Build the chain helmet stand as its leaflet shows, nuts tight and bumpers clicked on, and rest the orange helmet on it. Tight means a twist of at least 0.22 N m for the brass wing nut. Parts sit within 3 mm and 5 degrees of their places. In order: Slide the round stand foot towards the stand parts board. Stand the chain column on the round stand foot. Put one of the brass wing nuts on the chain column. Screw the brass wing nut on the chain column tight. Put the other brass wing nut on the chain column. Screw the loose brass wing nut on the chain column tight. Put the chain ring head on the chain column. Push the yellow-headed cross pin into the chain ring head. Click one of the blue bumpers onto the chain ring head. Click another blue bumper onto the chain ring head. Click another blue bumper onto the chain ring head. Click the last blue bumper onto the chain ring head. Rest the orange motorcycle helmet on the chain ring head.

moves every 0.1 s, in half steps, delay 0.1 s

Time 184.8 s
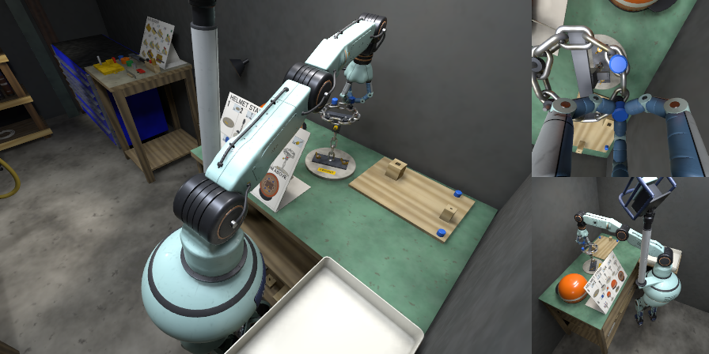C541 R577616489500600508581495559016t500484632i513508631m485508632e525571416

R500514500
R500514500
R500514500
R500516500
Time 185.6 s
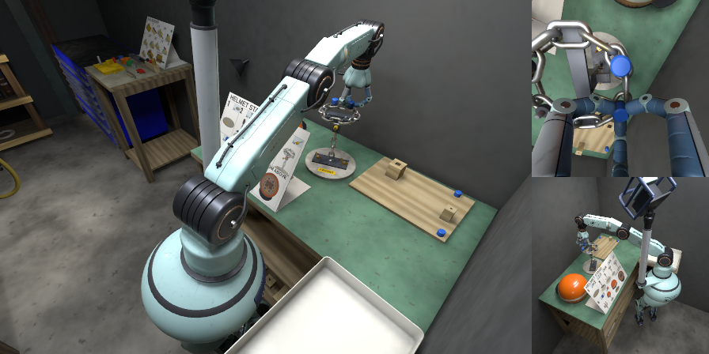C541 R577619488500600508581495559016t500485631i513508631m485509632e525569415

hold
R499516502
R500518500
hold
Ri480488483m522487482
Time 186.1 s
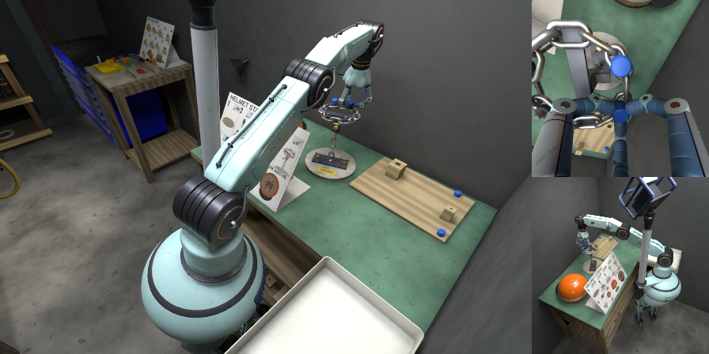C541 R577620488500600508581495559016t500485631i513509631m485509631e525569415

R499518502
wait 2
R499510502
R499502502
R499494502
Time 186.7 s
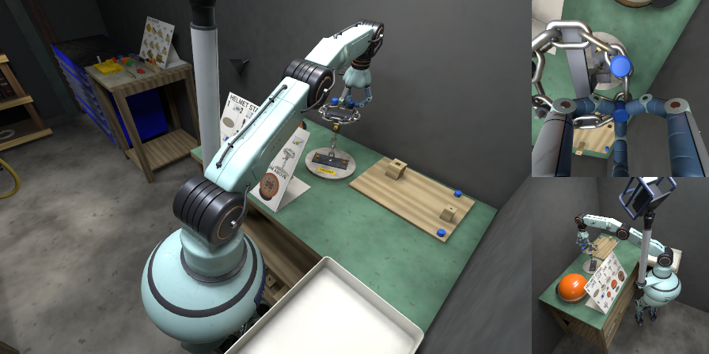C541 R577619488500600508581495559016t500485631i513508631m485509631e525570416

R500488500
R500490500
hold
hold
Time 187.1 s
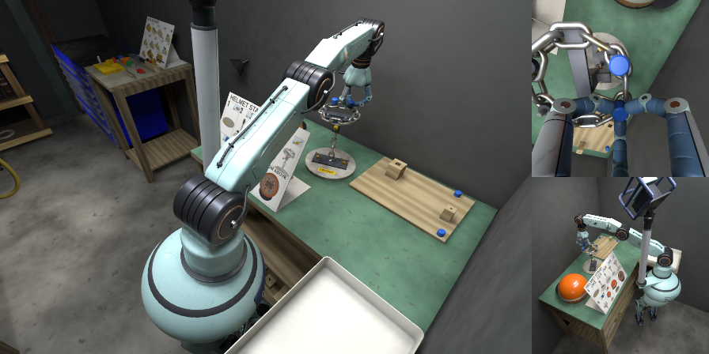C541 R577619488500600507581496559016t500484632i514507631m485508632e525570416

Rt500509494i489494492m512493491
Rt500501500i499500500m501500500
Rt500498500i501501500m498501500
Rt500496500i503502500m497502500
Rt500490500i507505499m493505499
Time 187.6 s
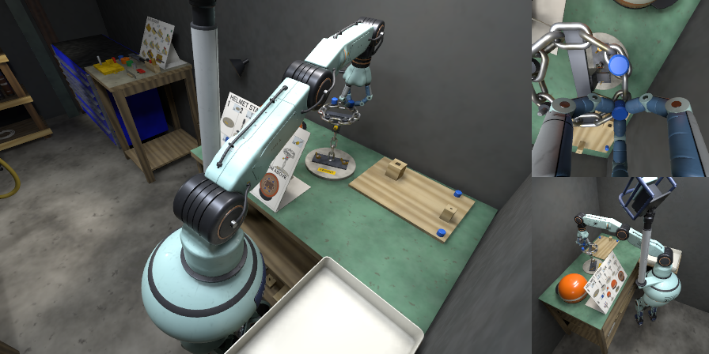C541 R577618489500600508581495559021t500482633i515508631m483509633e525570416

Rt500491499i508505500m493505499
Rt500495499i505503501m496503500
Rt500499500
hold
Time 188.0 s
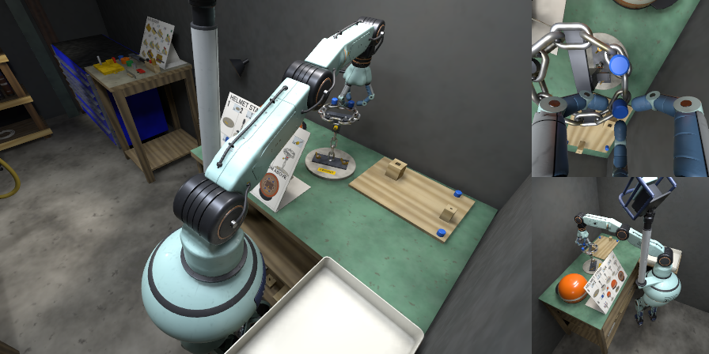C541 R577618488500600508581496559036t500474633i522513632m477513632e525570416

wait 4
R500498500
R500494500503500499500
R500488500506500496500
R502482494507502494500
R512480488508504492500
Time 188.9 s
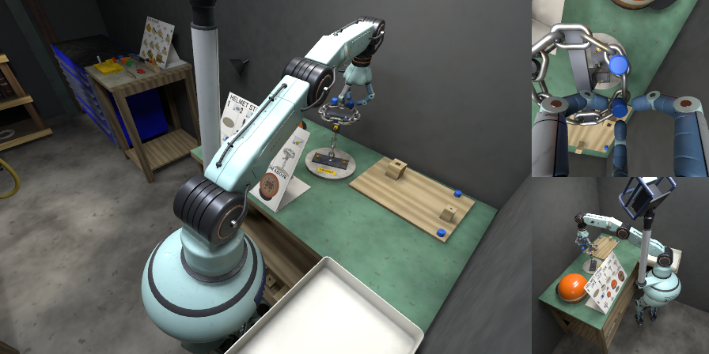C541 R577616489502599510581492559036t500474633i522513632m477513632e523564413

R526484478509508493500
R538490466509514495500
R553500450505520498500
R566510439504526500500
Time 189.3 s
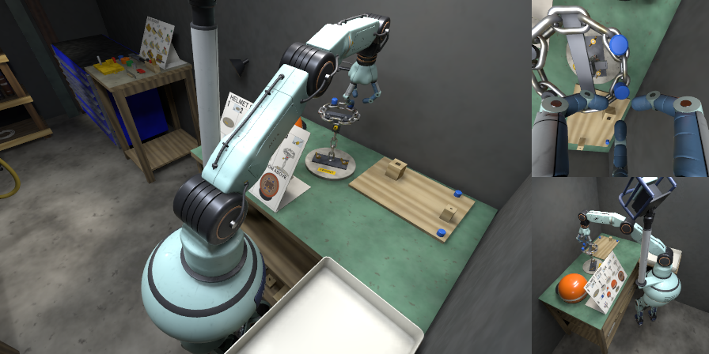C541 R584613483507598516585486551036t500474633i522513632m477513632e524556406

R575520429502530501500
R580528421501532503500
R578538415501532503500
R573540413501532503500
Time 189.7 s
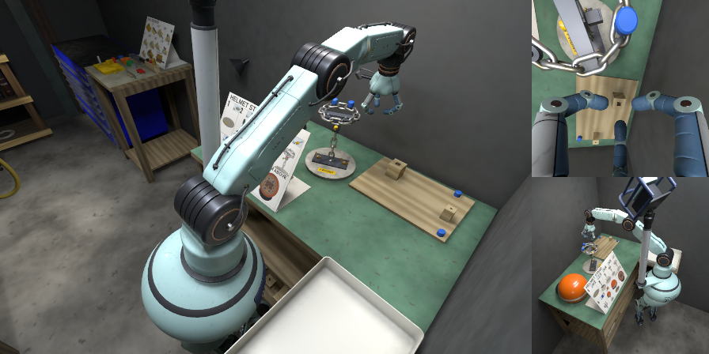C541 R601618467509598516594486530036t500474633i522513632m477513632e532557398

R565540410499532502500
R560544408500532500500
R556548406502532501500
R553550403501532503500
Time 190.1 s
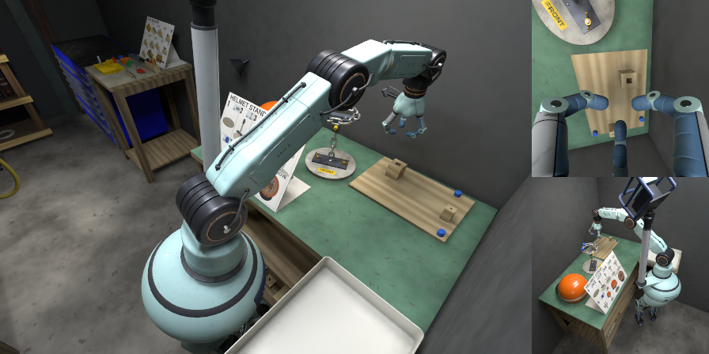C541 R616628447511598514599488506036t500474633i522513632m477513632e538558389

R549552403499530502500
R543556401500530500500
R536558402500530500500
R533558399502530501500
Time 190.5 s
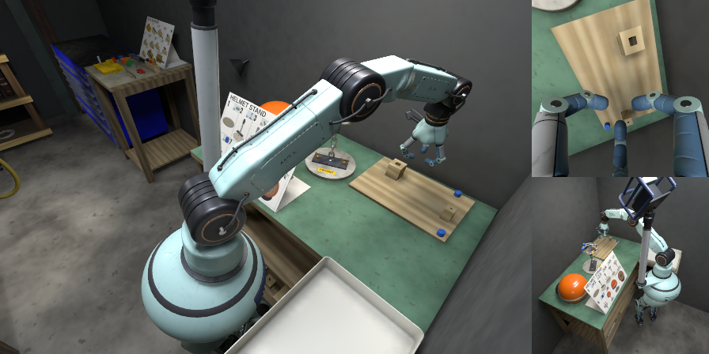C541 R627640426513598512598490483036t500474633i522513632m477513632e544559380

R530560400502530501500
R525564402500530500500
R521564407500528500500
R515562415500524500500
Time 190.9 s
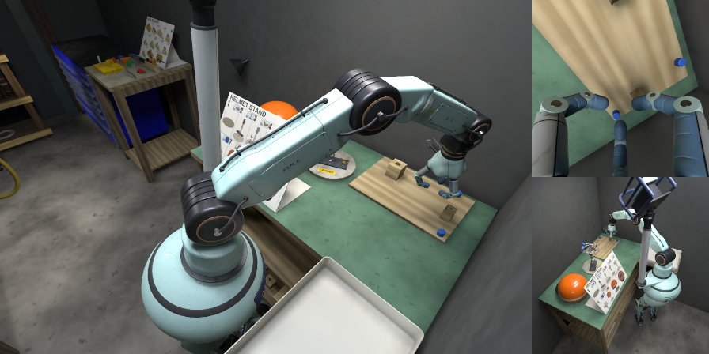C541 R634654404514598510591491461036t500474633i522513632m477513632e549562371

R511562427500522500500
R508558443500516500500
R508546460500512500500
R504538476500508500500
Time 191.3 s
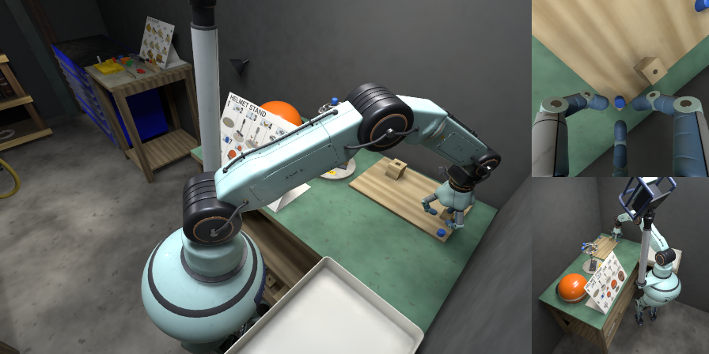C541 R637667389515598509585492448036t500474633i522513632m477513632e552567366

R501526487
R500516496
R500508500
hold
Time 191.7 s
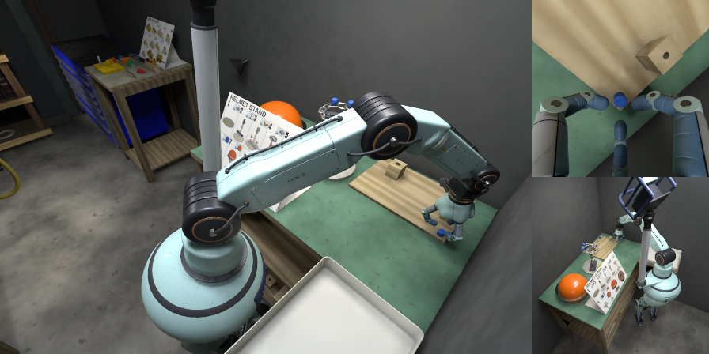C541 R638672387515598508583492446036t500474633i522513632m477513632e553569365

hold
hold
R502510501t500503499i498499500m502499500
R504518500t500505498i495498498m505497498
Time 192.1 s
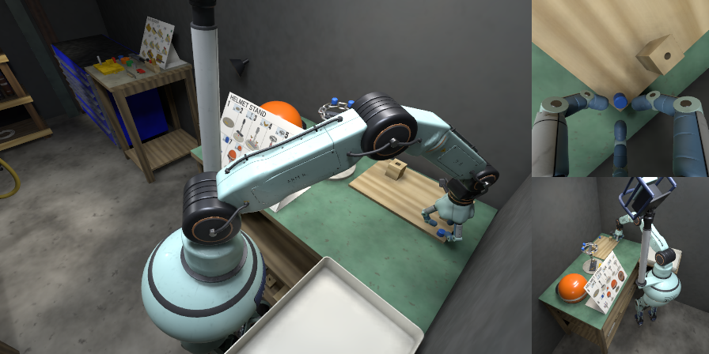C541 R638673387515598508584492446035t500474633i522512632m478513632e554569365

R504522500t500502499i499499499m502499499
R504520502t500504499i496498498m504498498
R502520501t500499501i502501501m499501501
R502518501i502501502
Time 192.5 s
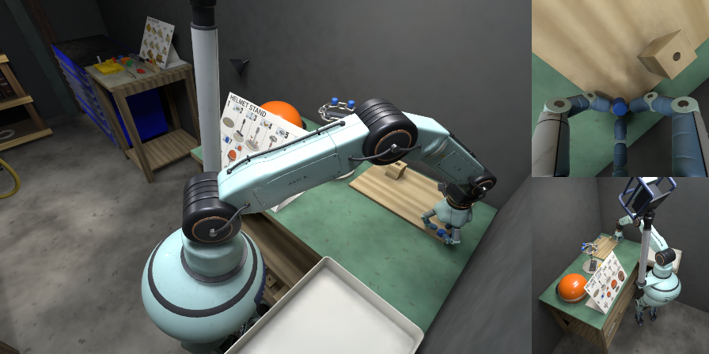C541 R638677387515598508584492446027t500478632i519511631m481511631e555573365

R502512501500502500500i502501502m498501502
hold
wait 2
Rt500506500i496498500m504497500
hold
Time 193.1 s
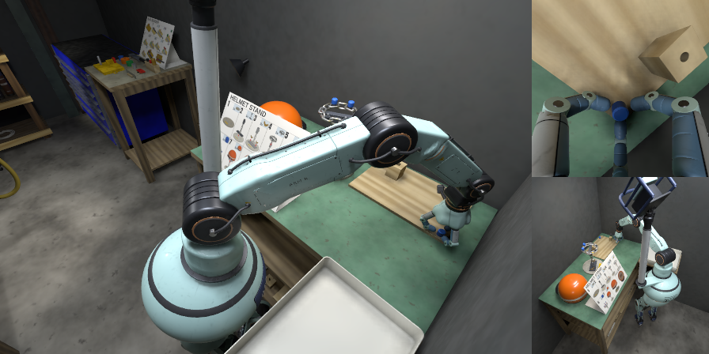C541 R639679387515598508583492445031t500476632i521512633m480512633e556574366

Ri496498500m504497500
Rt500503500i496497500m505498500
Rt500503500i496497500m505498500
Rt500501500i496497500m501500500
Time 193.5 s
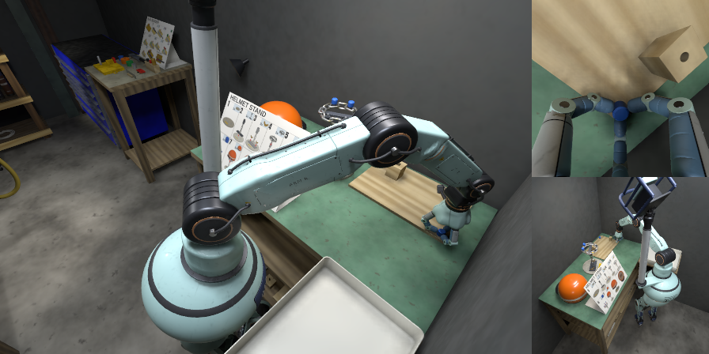C541 R639679387515598508583492445020t500483633i516509633m484509633e556574366

Rt500505496i491496494m508495494
Rt500511491i483491486m517490486
Rt500516487i478488479m523487478
Ri479488482m522487480
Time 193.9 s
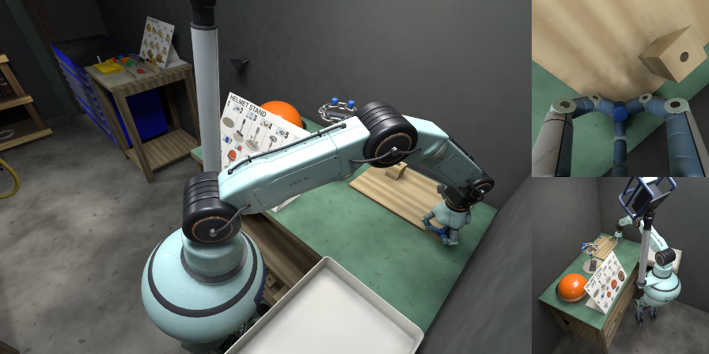C541 R639679387515598508583492445016t500484632i513508631m485508632e556574366

Rt500515489i480489483
hold
hold
R500494500
R498486499
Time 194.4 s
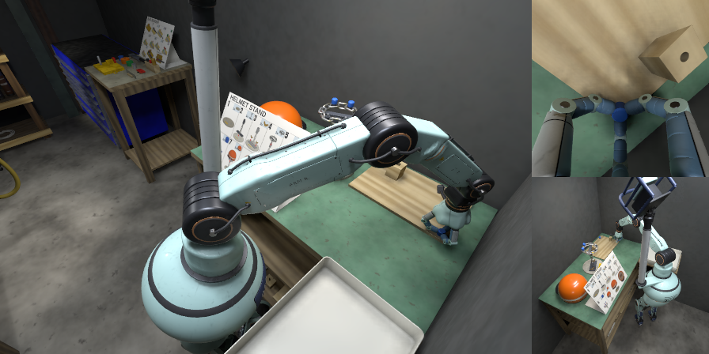C541 R639679387515598508583492445016t500484631i513508631m485508632e556573366

R494472500
R489458500
R480440501
R470428505499498502500
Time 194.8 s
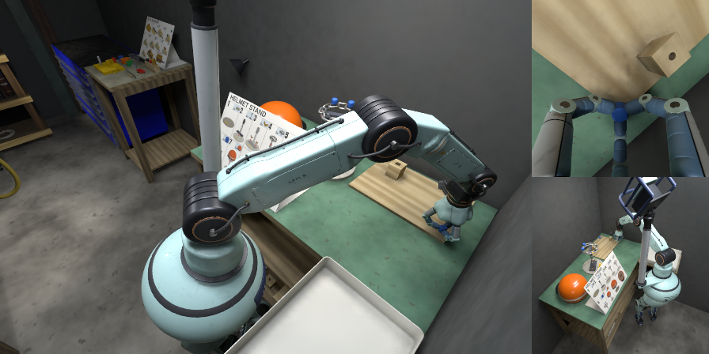C541 R637671387516598508583491445016t500484632i513508631m485508632e552566365

R458420517
R447416528
R437422543499498502500
R432432559499496502500
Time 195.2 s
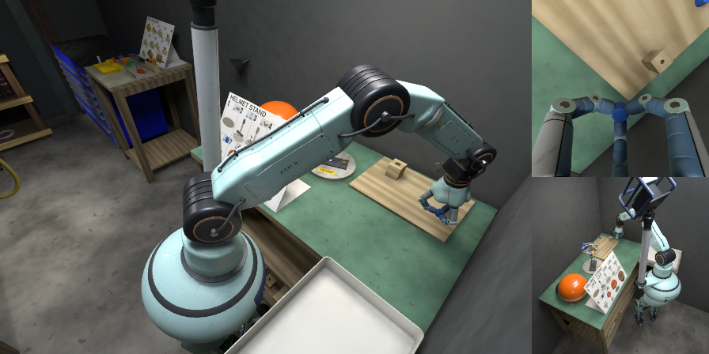C541 R627654391515598508584491446016t500484632i513508631m485508632e541550366

R429442572498494504500
R425448582498494504500i481489485m522486480
R425452586499496502500
R424452590499496502500
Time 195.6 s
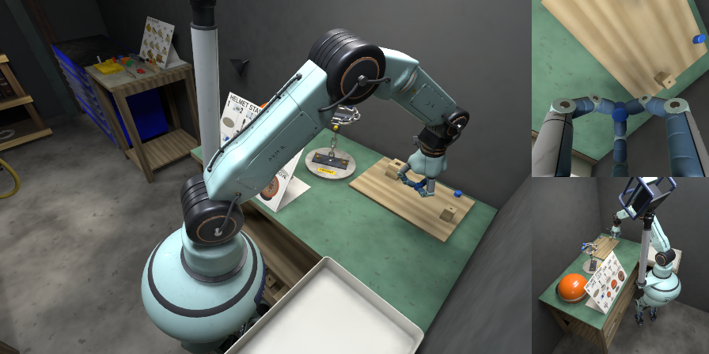C541 R610641407514599508586492449016t500484632i513508631m485508632e528539372

R424454590498494504500
R423454592498494504500
R426456591499496502500
R423454592501494503500
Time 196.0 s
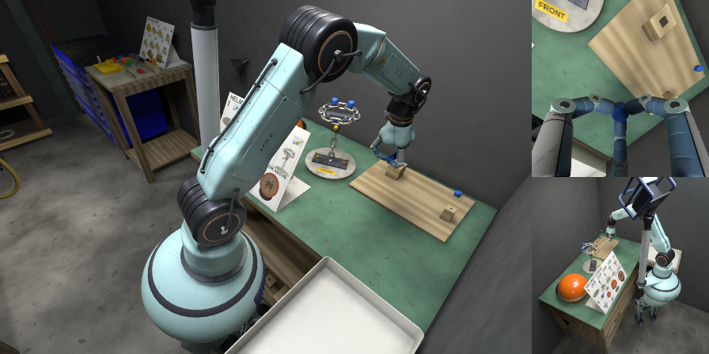C541 R592631427513599507588492452016t500484632i513508631m485508632e518533378

R421454591500494504500
R425454588499494502500
R425454592499494502500
R426456591501496503500
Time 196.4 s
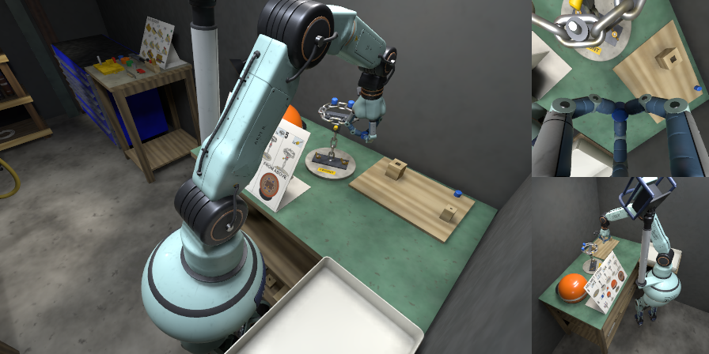C541 R575620447512599507590492457016t500484632i513508631m485508632e510531383

R430462586501496503500
R436468577501496503500
R448480563499496502500
R461492547499496502500
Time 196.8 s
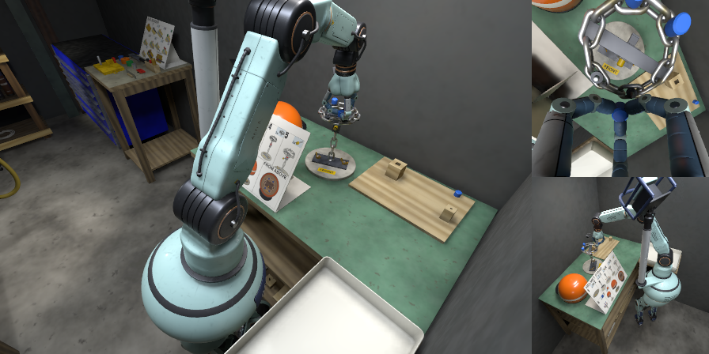C541 R559612464510599507591493459016t500484632i513508631m485508632e505532390

R472502532
R484506517
R494508508
R499508502
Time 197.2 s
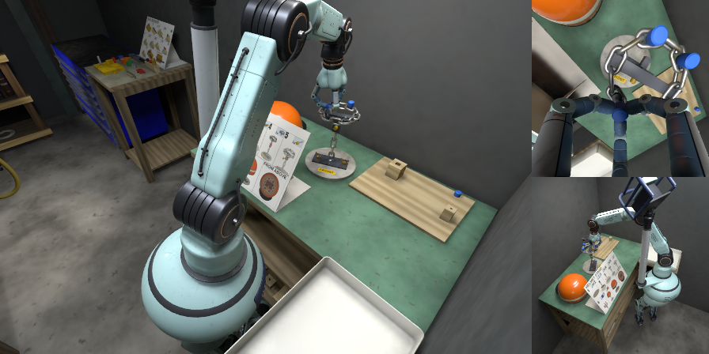C541 R554613470510599507592494460016t500484632i513508631m485508632e504533393

Rt500516488m522485479
hold
R500500500
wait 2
R500504500502500505500
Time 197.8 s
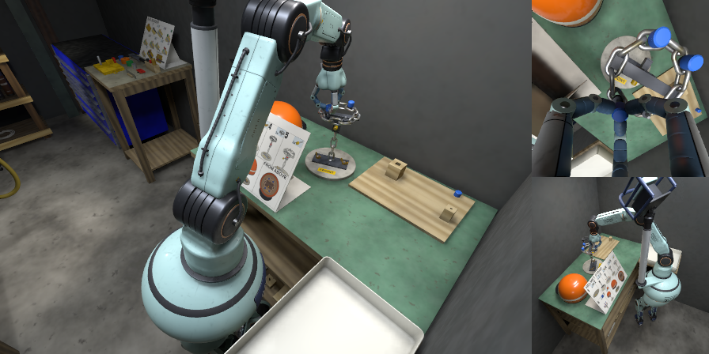C541 R554614470510599507592494460016t500484632i513508631m485508632e504533393

R500508500503500508500
R500508500503500508500
R501508498501500507500
R501512498500500504500
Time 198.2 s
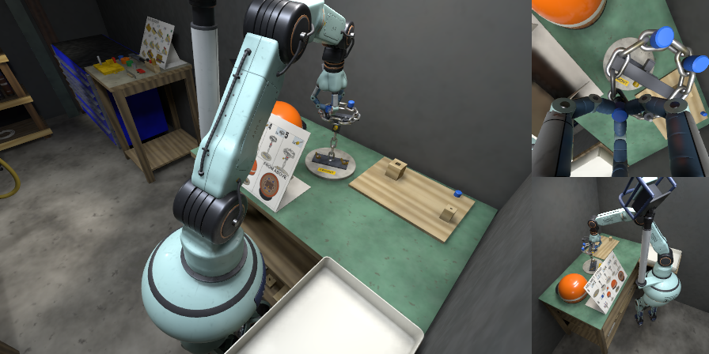C541 R553615470504600509592499460016t500484632i513508631m485508632e506534393

R500514500
R497514501
R498514499i481489486
R500516500
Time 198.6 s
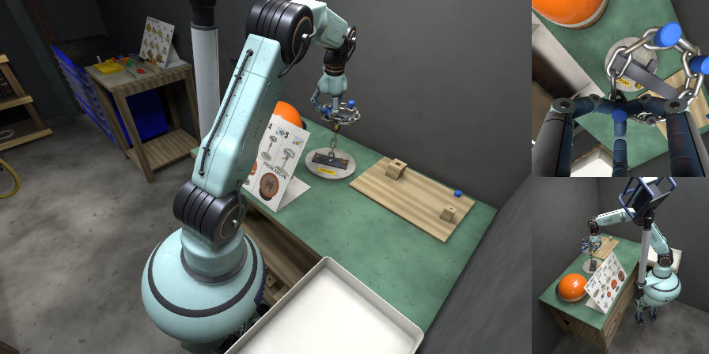C541 R553618470503600509592501460016t500484632i513508631m485508632e506534394

R500516500
R500516500
R502518501
hold
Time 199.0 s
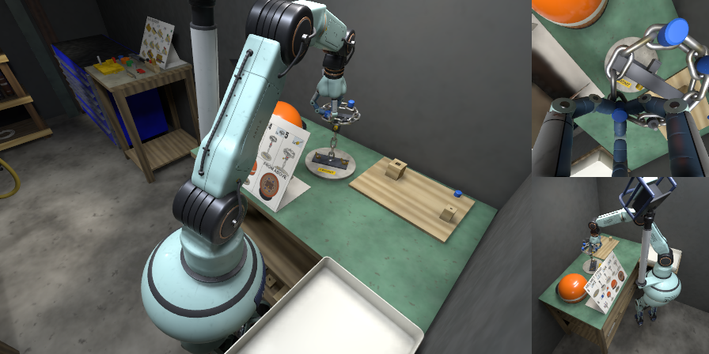C541 R553620470503600509592501460016t500484631i513508631m485508632e507534394

Ri482490487
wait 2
R501508503
R501502503
R501494503
R501488503
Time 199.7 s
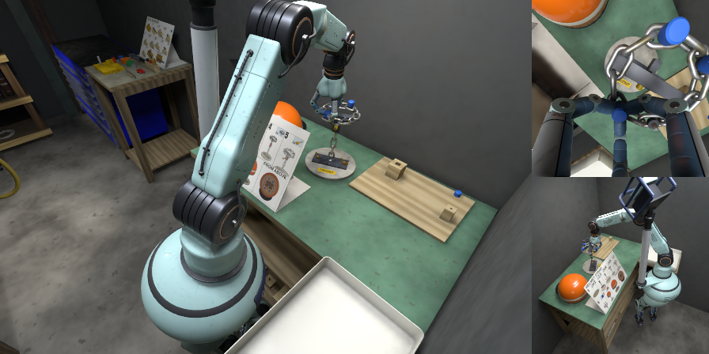C541 R553619470503600509592501460016t500484631i513508631m485508632e507534394

R500490500m522484478
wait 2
Rt500513490i486492490m517487484
Rt500505497i495497497m507495495
Rt500499500i501500500m499500500
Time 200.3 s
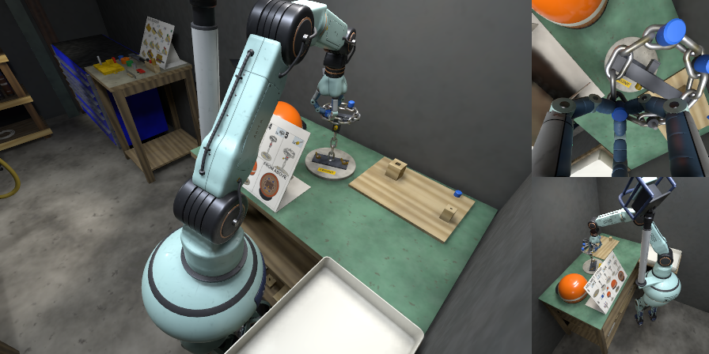C541 R554619470503600509592501460016t500484632i513507632m485508632e507534394

Rt500497500i502501500m498502500
Rt500495500i503502500m496503500
Rt500490501i508505499m493505499
Rt500493500
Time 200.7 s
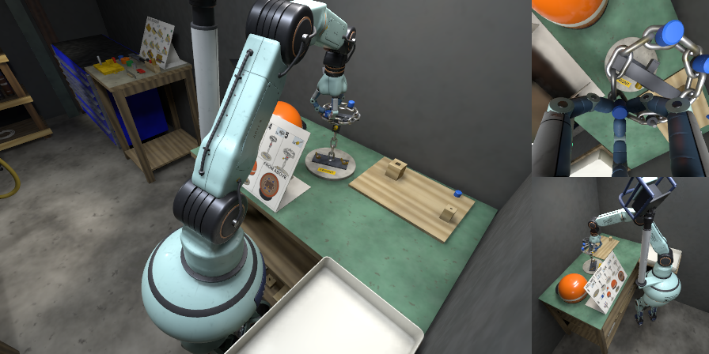C541 R553618470503600509592501460024t500479632i517509632m482510632e506534393

Ri505503500m496503500
hold
hold
hold
R500502500
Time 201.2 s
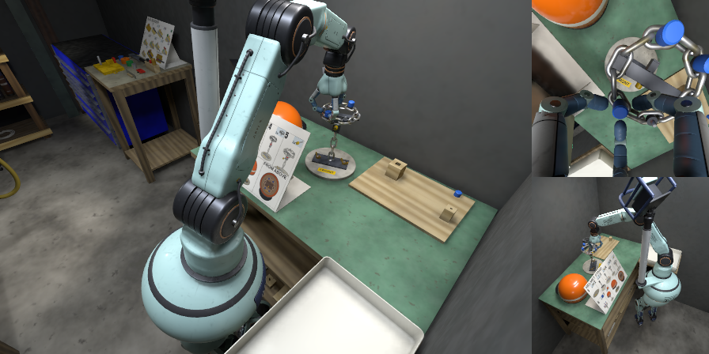C541 R553618470503600509592501460037t500473632i523513632m477513632e506534393

hold
R502496501
R504488502
R514480502503502499500
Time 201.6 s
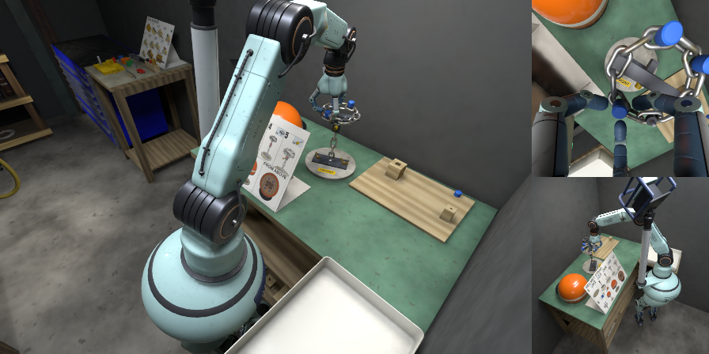C541 R554617470503600509592501460037t500473632i523513632m477513632e506534393

R530472501503506497500
R549466503506510496500
R566464503506512496500
R585470503509514495500
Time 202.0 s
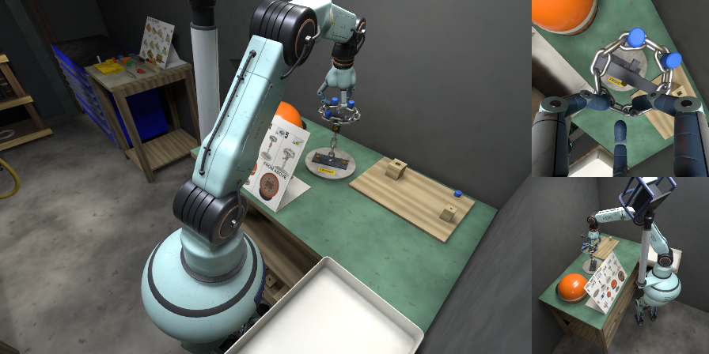C541 R564609471506599513589500454037t500473632i523513632m477513632e510536394

R599482502510518491500
R607496497511520489500
R610510491511520489500
R607524486511520489500
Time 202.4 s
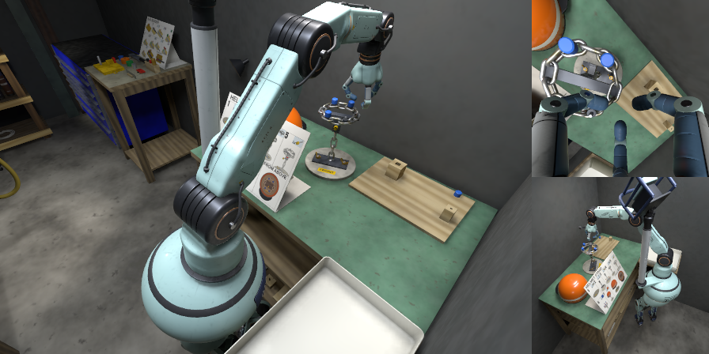C541 R587608471514597519582499442037t500473632i523513632m477513632e519543396

R607536482512520488500
R607546477512520488500
R601550470511518489500
R601554464509518489500
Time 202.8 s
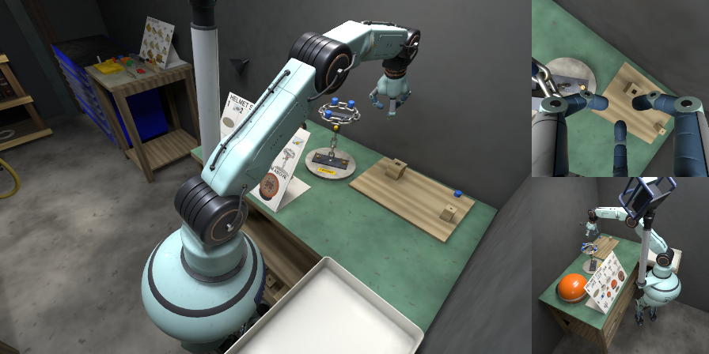C541 R610617467524594524572499431037t500474632i523513632m477513632e530552395

R597556460509518489500
R594560456510518487500
R590562455510518487500
R585562451507518488500
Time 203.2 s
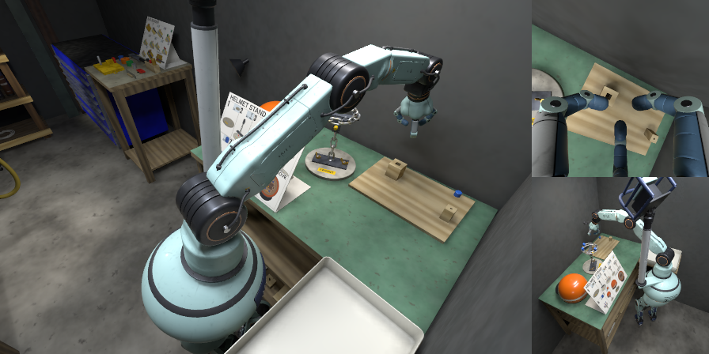C541 R632629458535590526562499421037t500474632i523513632m477513632e539562393

R583564446507518488500
R580564442507516488500
R578568437507516488500
R574566435507516488500
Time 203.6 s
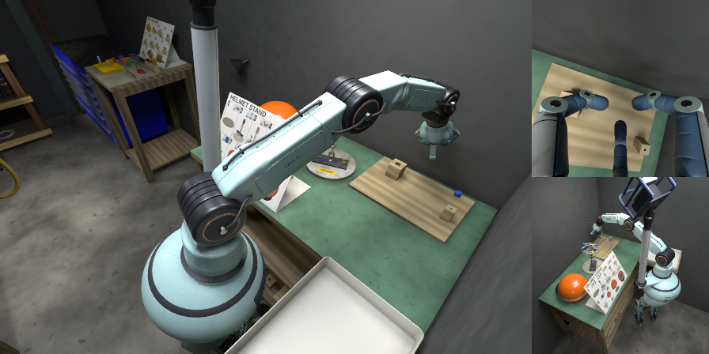C541 R651643445545586526551499414037t500474632i523513632m477513632e548573388

R570566436507516488500
R565568436507516488500
R557566441505514489500
R544560451504510491500
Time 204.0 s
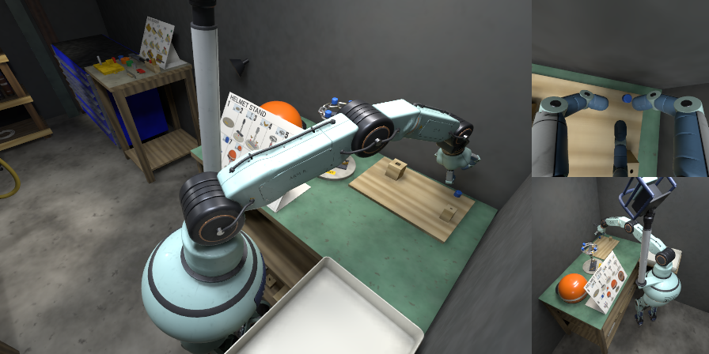C541 R666657432554581524541500409037t500474632i523513632m477513632e555585383

R534556460503508493500
R523544475502506494500
R515532485502504496500
R505520493
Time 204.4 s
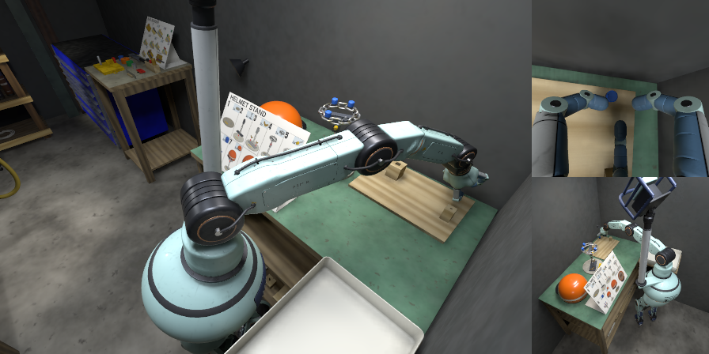C541 R672667426558578523537501407037t500474632i523513632m477513632e558593381

R501514498
hold
hold
hold
